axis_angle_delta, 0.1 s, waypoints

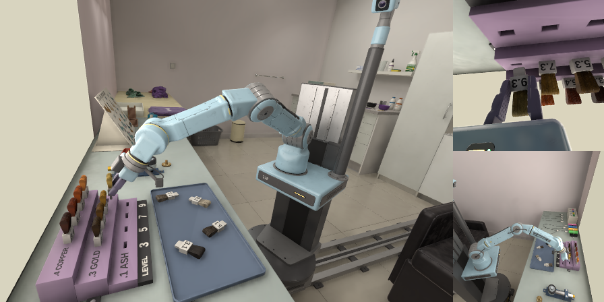R 828 -112 870, 54 -23 -81, 28 96 -8, 28. Base. Camera 983 475 1215, -66 -66 -35, -73 68 9

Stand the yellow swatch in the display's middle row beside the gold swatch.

position: 0.9 -1.3 -0.4; rotation: 0.60 -0.12 -0.79 6.3; gripper: 2.0
base: 0.0 0.0 0.0
